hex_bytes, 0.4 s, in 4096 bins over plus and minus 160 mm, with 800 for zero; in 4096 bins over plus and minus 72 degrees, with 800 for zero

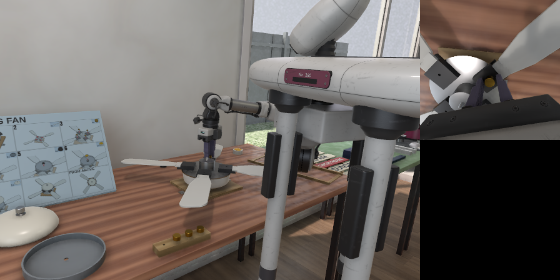R 13 385 1218, 0 100 0, 54 0 84, 28. Base. Camera 490, 1 25 97, 100 -4 0

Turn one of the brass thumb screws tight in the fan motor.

7F98008008018027E1E39800800800
